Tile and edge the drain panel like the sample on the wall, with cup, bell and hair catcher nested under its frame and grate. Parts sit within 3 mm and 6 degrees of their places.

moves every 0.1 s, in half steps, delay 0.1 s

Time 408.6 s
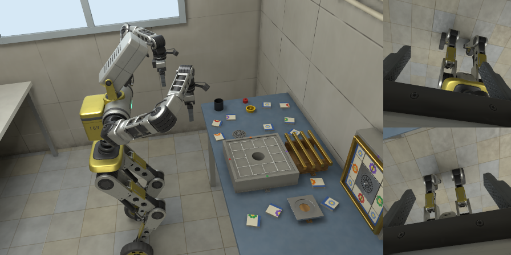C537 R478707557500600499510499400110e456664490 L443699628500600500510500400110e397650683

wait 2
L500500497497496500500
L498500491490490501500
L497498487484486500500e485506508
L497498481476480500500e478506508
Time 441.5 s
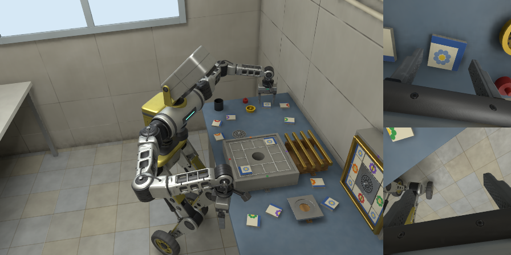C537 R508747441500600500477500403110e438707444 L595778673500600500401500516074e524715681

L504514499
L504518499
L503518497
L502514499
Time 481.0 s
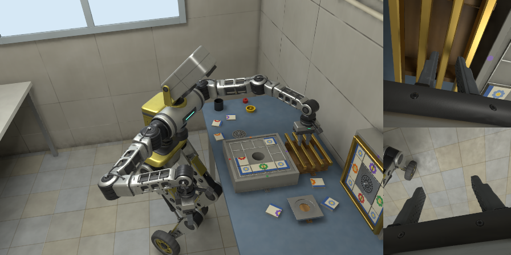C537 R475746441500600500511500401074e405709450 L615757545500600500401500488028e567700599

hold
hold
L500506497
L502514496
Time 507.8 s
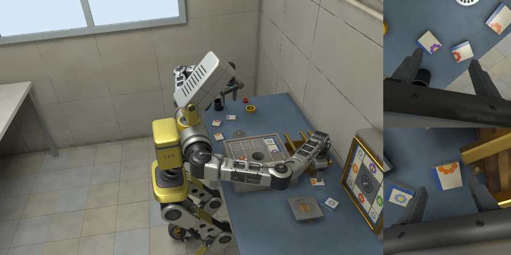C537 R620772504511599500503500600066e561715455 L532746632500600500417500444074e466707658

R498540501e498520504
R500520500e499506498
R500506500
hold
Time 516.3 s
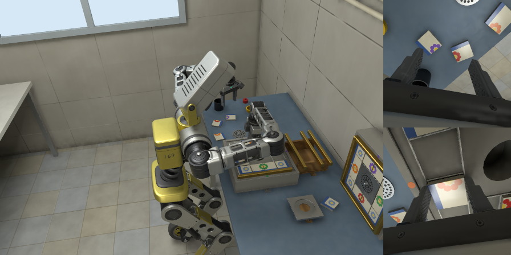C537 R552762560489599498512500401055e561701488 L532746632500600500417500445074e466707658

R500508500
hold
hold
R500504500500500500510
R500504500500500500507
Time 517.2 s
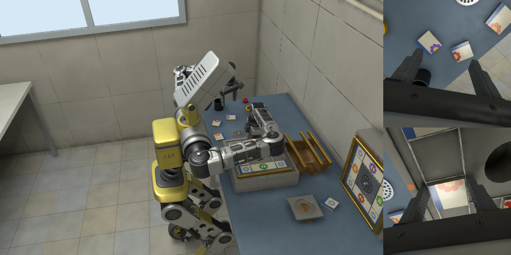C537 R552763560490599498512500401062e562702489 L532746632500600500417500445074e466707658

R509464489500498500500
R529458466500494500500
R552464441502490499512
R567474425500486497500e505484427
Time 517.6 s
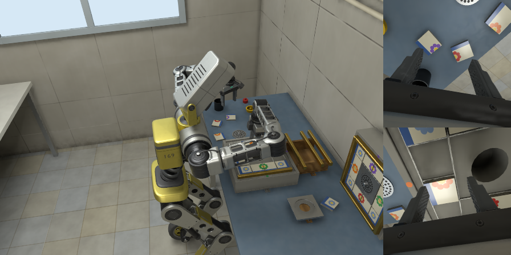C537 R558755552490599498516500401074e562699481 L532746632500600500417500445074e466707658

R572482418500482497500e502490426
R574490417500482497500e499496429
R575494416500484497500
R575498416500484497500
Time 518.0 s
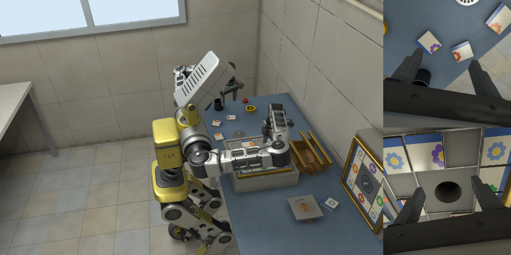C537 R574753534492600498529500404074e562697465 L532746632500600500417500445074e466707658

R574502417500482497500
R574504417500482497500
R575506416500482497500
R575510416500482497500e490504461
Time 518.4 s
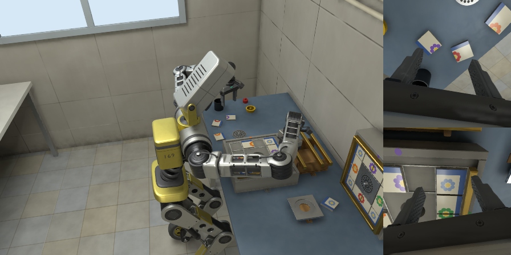C537 R591753516494600498541500409074e560700453 L532746632500600500417500445074e466707658

R574514417500482497500
R573516420502482496500
R572522418502484496500
R572526418500484497500
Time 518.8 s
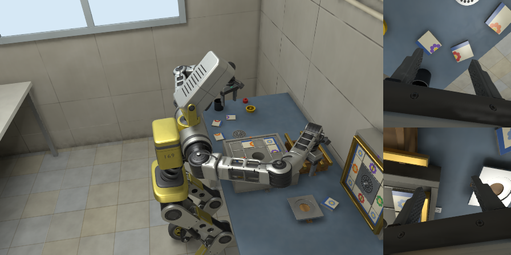C537 R605756500497600498552500414074e558702448 L532746632500600500417500445074e466708658

R572532421500482497500
R570540425502482496500e501516502
R564550428502482496500
R553558443500484497500
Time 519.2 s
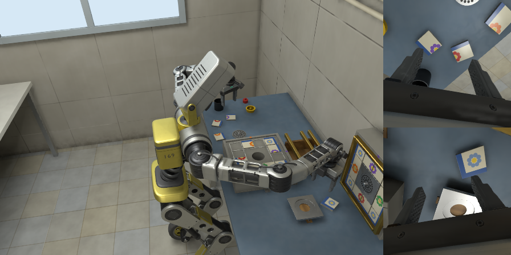C537 R621766480499600499563500423074e558707447 L532746632500600500417500445074e466707658

R539564460502488499500
R523554477500492497500
R511538491
R504518499
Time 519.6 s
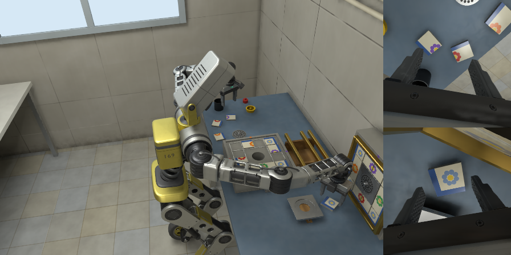C537 R627777474500600499568500427074e560713450 L532746632500600500417500445074e466707658

R501506502
hold
hold
R499514498
R496526498
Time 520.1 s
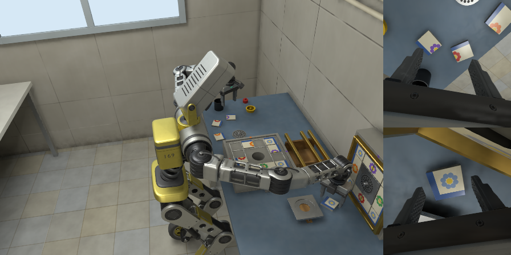C537 R627778474500600499568499427074e560714450 L532746632500600500417500445074e466707658

R496522498
R500510500500500500460
R500502500500500500460
R500498500500500500460
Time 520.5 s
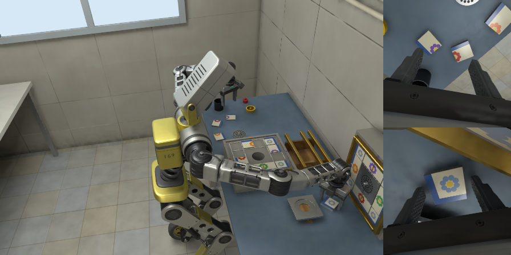C537 R627782474500600499568499427073e559716450 L532746632500600500417500445074e466707658

R500498500500500500490
R500498500500500500490
R500500500500500500490
hold
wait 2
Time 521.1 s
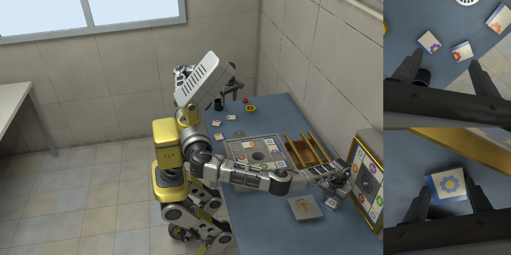C537 R627782474500600499568500427055e559716450 L532746632500600500417500445074e466707658

R498476501
R495452507500502500500
R481430524500506500500e497460481
R464422544501512502500e492452478
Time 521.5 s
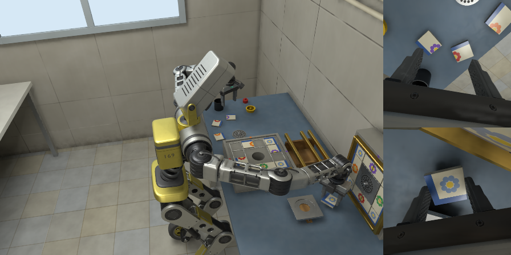C537 R625773476500600499567499425055e559711448 L532746632500600500417500445074e466707658

R449428560501514502500
R442442570500514500500
R435454575500516500500
R431462579501516502500
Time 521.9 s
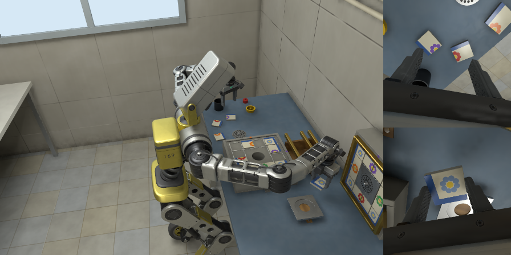C537 R615761488500600499559499419055e557705445 L532746632500600500417500445074e466707658

R427470580501516502500
R425476579501516502500e502482511
R423478576501516502500e505480517
R420482575500516500500e506484522
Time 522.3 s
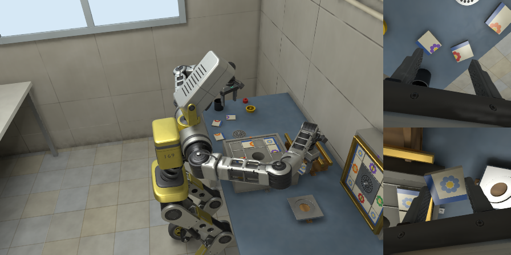C537 R599754506500600500549500413055e558701446 L532746632500600500417500445074e466707658

R420486575500514500500e509488532
R419490574501514502500e509488535
R417492572501516502500e510488542
R415494569500516500500e510488547
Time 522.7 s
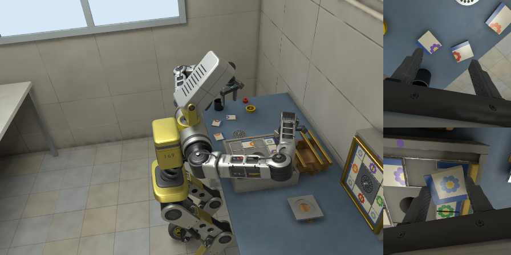C537 R579751524500600500537500407055e560697454 L532746632500600500417500445074e466707658

R415496569500516500500e509488553
R413498568501516502500e508488557
R412502566501516502500e506490561
R411504565500516500500e503490567
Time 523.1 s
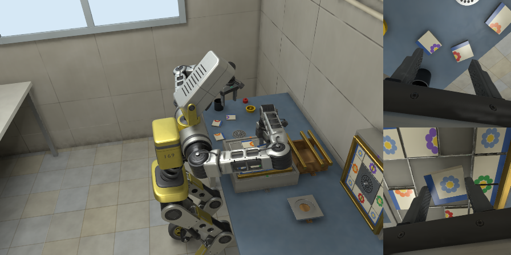C537 R560751539500600500526500403055e562695467 L532746632500600500417500445074e466707658

R409506563500516500500e499490572
R411510562501516502500e496496575
R418516556501514502500e494500569
R430522545500510500500e492502563
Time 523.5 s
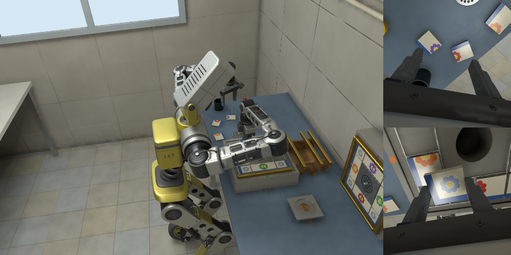C537 R543753551500600500516500401055e561693480 L532746632500600500417500445074e466707658

R451522529500506500500
R472520517
R490512506
hold
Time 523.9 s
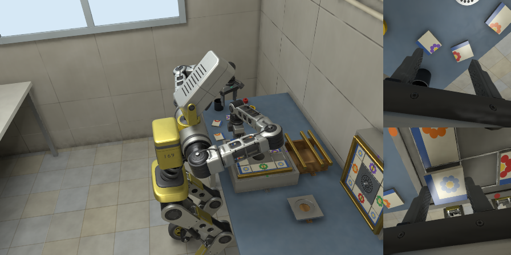C537 R533758557500600500512500401055e560694490 L532746632500600500417500445074e466707658

R500500500
hold
R500502500
R501510502
R501518502
R501520502
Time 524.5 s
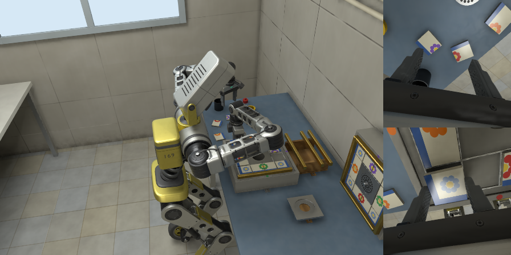C537 R533759557500600500512500401055e560695491 L532746632500600500417500445074e466707658

R500518500
R500514500
R500510500
hold
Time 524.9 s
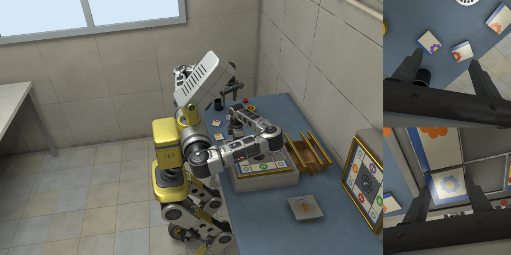C537 R533763558500600500512500401055e560698491 L532746632500600500417500445074e466707658

hold
hold
R500500500500502500510
R500500500500502500507
hold
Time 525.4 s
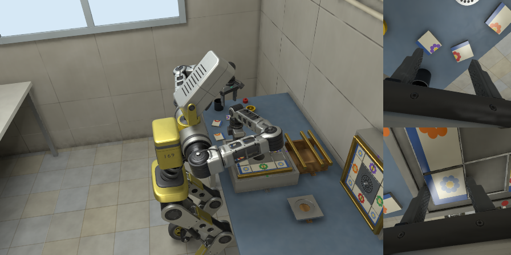C537 R533763558500600500511500401062e560698491 L532746632500600500417500445074e466707658

hold
R500490497 L494502500500492500500
R502472493 L487508501500480500500
R510462472 L482512500500470500500
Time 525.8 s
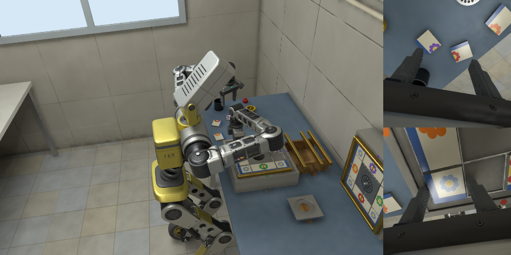C537 R534760557500600500511500401062e560696490 L530746632500600500421500439074e465708658

R520460440 L482514500500464500500
R528464414500500500466 L486514499500462500500
R533470402e502482390 L486514499500462500500
R534478399 L484514500500462500500
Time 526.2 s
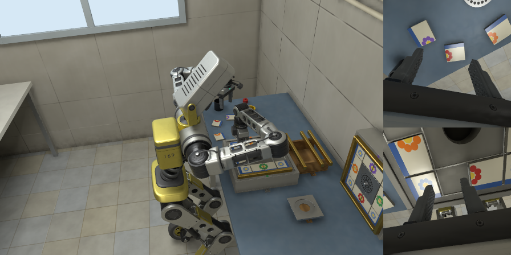C537 R538753543500600501511501401029e562693478 L527749632500600500438500421074e462709657

R534482396 L484516500500462500500
R535484395 L487516501500462500500
R535486395 L487516501500462500500
R534488396 L486516499500462500500
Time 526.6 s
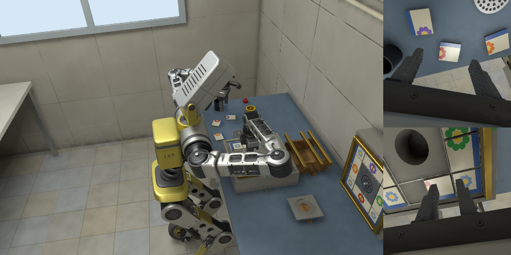C537 R546749517500600501511501401028e556693445 L524753632500600500467500406074e457711657

R534490396 L486516499500462500500
R535490395e436512399 L487516501500462500500
R535490395 L487518501500462500500
R535492395 L487518501500462500500
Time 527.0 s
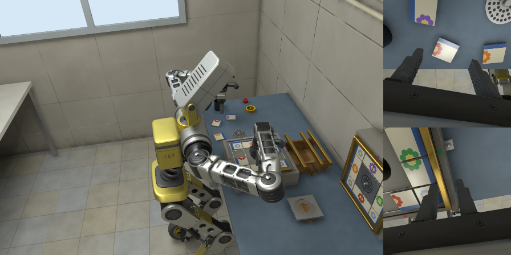C537 R553747497500600501512501401028e546696428 L521756632500600500492500400074e454713656

R537492396 L490518501500462500500
R537494396 L490518501500462500500e488510495
R534494396 L489518499500462500500e488512495
R534496396 L490518501500462500500
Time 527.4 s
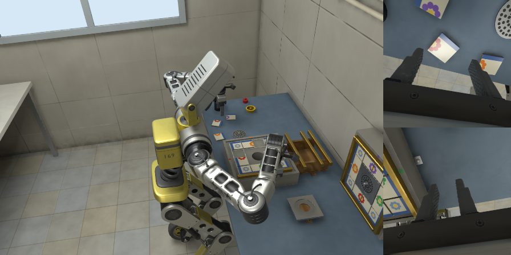C537 R560745474500600501512501401028e530701412 L519760633500600500521500402074e451714655

R537498396 L490518501500462500500
R535500400 L490520501500462500500
R530500410 L492520499500462500500
R525502428 L492520499500462500500
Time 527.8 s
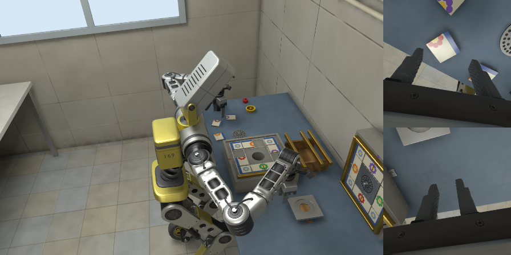C537 R567745452500600501511501401028e516705405 L517765633500600500549500413074e448715654

R517506453 L492518499500462500500
R512506474 L493518501500462500500
R504502489 L493520501500462500500e489508496
R500500497500500500500 L494522500500462500500
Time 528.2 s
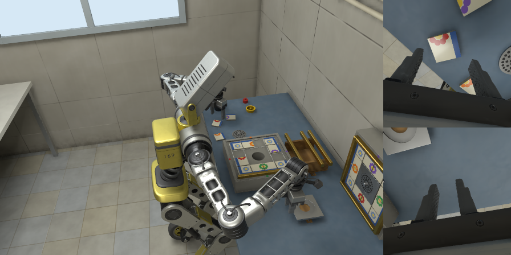C537 R571746442500600500512500401028e512707403 L515769633500600500574500433074e445716653

L494520500500462500500
L496520501500462500500
L497522500500462500500
L497522500500466500500
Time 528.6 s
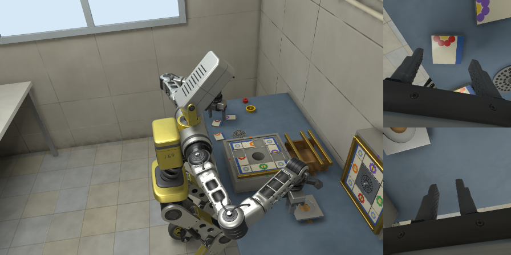C537 R571746442500600500512500401028e512707403 L514773633500600500589500454074e444716653

L497524500500474500500
L497518500500484500500
L500508500
hold
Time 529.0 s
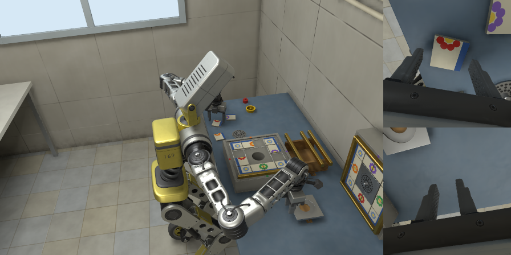C537 R571746442500600500512500401028e512707403 L513778633500600500595500470074e444716653

L500500500500500500500
hold
L503508500
L504520502
L504524502
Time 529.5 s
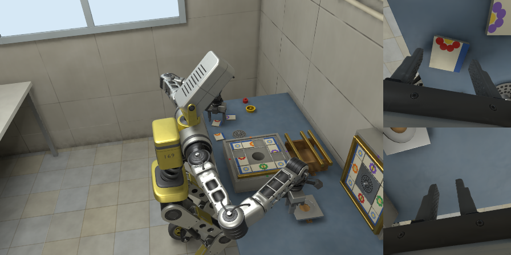C537 R571746442500600500512500401028e512707403 L514779633500600500595500470074e445715653

L503514500
L500504500500500500460
L500500500500500500460
L500498500500500500460
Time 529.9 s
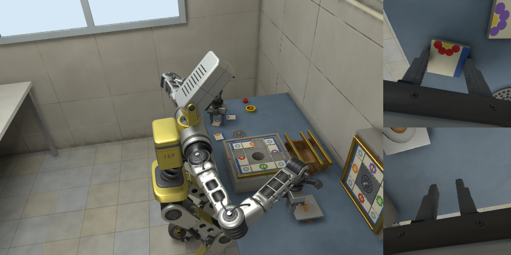C537 R571746442500600500512500401028e512707403 L514782633500600500595500470055e446715653

L500498500500500500490
L500500500500500500490
L500500500500500500490e496510498
Le499508498
hold
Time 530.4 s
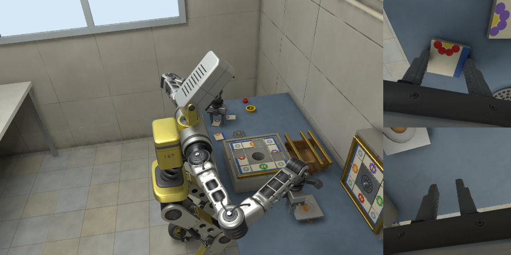C537 R571746442500600500512500401028e512707403 L514782633500600500595500470055e446716653

hold
hold
hold
L502480496500504500500
L505460493500510500500
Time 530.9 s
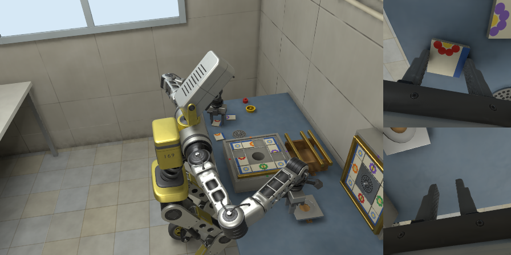C537 R571746442500600500512500401028e512707403 L514781633500600500595500470055e446716653

L512456487500520500500
L520460477500530500500
L524466473500536500500
L525472470500538500500
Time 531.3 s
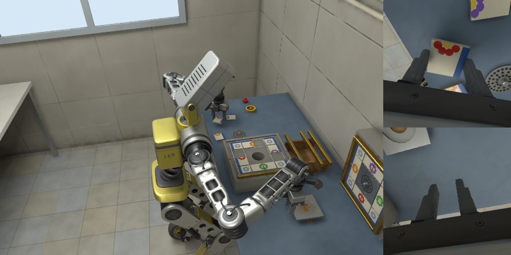C537 R571746442500600500512500401028e512707403 L517772629500600500588500453055e449715654

L525478468500538500500
L525480468500536500500
L526482466500536500500
L525482465497536500500
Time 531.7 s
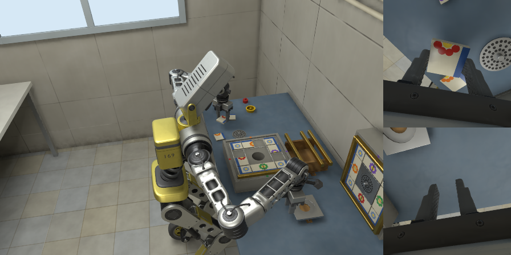C537 R571746442500600500512500401028e512707403 L523767621500600501569501428055e461711657

L525484462497536500500
L525486462500536500500
L522488462500538500500
L522488462500538500500
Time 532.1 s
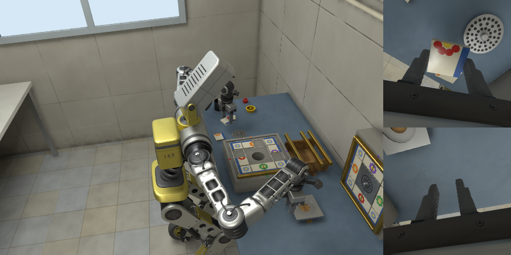C537 R571746442500600500512500401028e512707403 L528764614500600500550500413055e470708658

L522488462500536500500
L521488460500536500500e553478494
L520490459499536498500e550478491
L518490457499536498500e549478489
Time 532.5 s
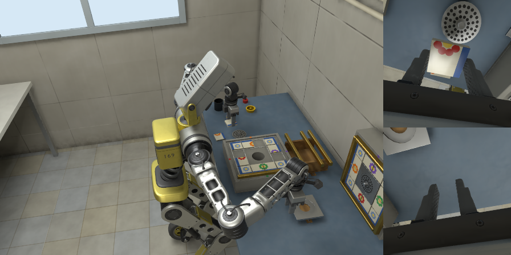C537 R571746442500600500512500401028e512707403 L533761604500600500520500402055e484703657

L517492459500536500500
L517492459500536500500
L516492457498536501500
L513492457500536500500
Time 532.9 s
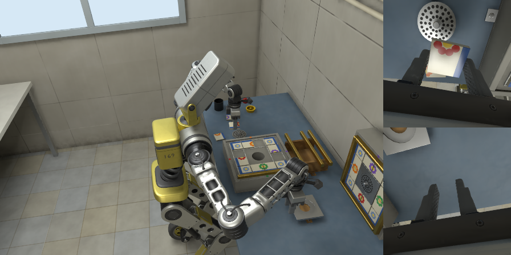C537 R571746442500600500512500401028e512707403 L536760596500600500496500400055e492700654

L511492455500536500500
L511494455500536500500
L511494455499536498500
L509494455499538498500
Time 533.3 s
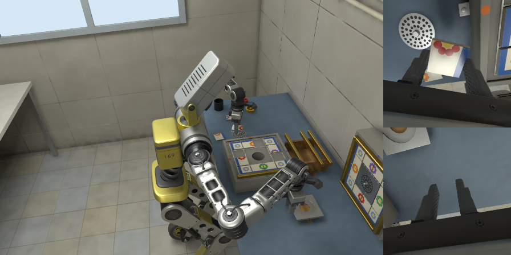C537 R571746442500600500512500401028e512707403 L539758586500600500468500405055e503697650

L506494455500538500500e543486473
L504496454500536500500e543480467
L504496454500536500500e542486469
L503496455498536501500
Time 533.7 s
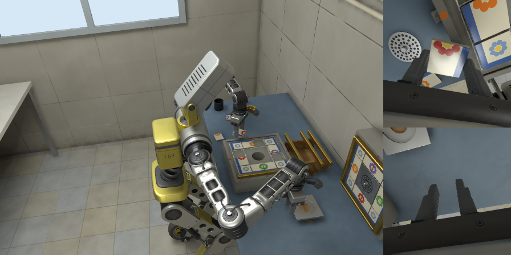C537 R571746442500600500512500401028e512707403 L540757574500600500440500420055e515693642

L500496455498536501500
L499498453500536500500
L499498453500536500500
L497498454500536500500
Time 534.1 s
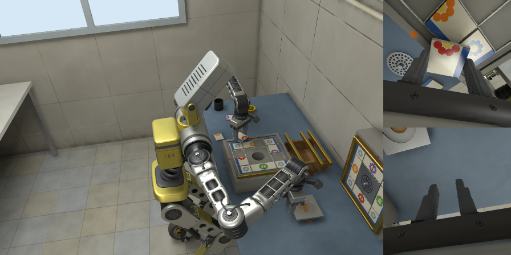C537 R571746442500600500512500401028e512707403 L540757564499600500420500439055e523692634

L495498454499536498500
L492498454499536498500
L492500454500538500500e530492458
L492500454500538500500
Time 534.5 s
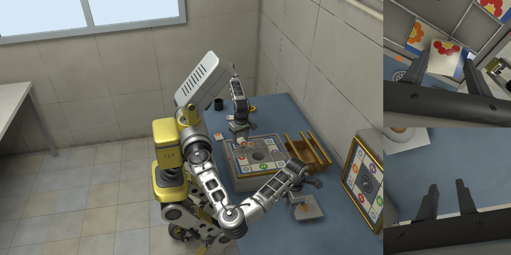C537 R571746442500600500512500401028e512707403 L538756554500600500407500464055e530692625

L489502454500536500500
L488502452500532500500
L489506460500522500500
L489508470498510501500
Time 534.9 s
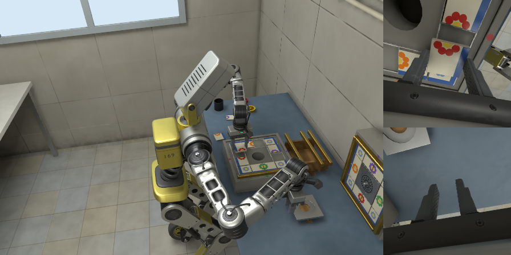C537 R571746442500600500512500401028e512707403 L536757544500600500401500487055e536692616

L494504484
hold
hold
L500500500
L500502500
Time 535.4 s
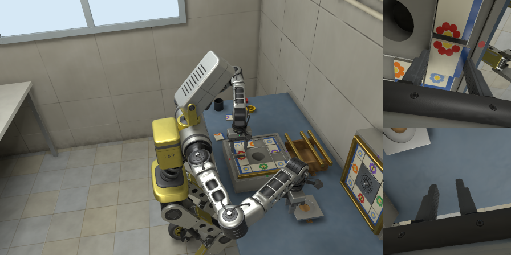C537 R571746442500600500512500401028e512707403 L535758542499600500401499488055e537692614

L502508499502502499500
L503516500
L503520500
L500520500
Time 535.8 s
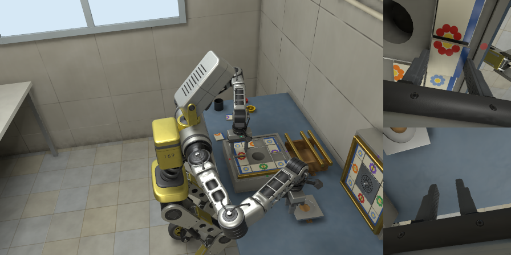C537 R571746442500600500512500401028e512707403 L535760542500600500401500489055e538693613

L500514500
L500508500
L500504500
hold
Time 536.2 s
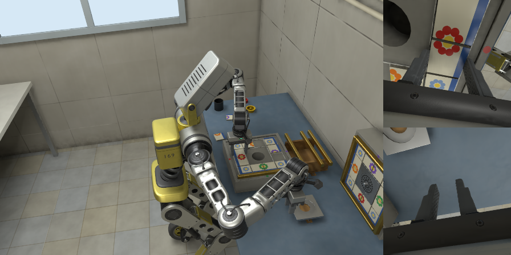C537 R571746442500600500512500401028e512707403 L535763542500600500401500488055e538695613

hold
L500500500500500500510
L500500500500500500507
hold
hold
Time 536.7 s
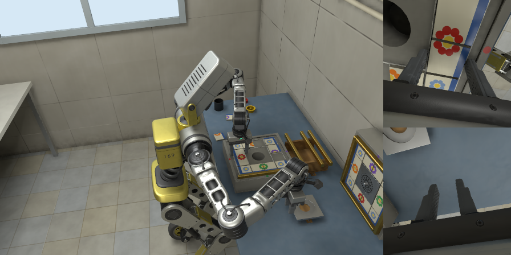C537 R571746442500600500512500401028e512707403 L535763542500600500401500488062e538695613

L500494503
L499482511
L499476533500492500500
L499482562500480500500
L500490585500470500512e445494583
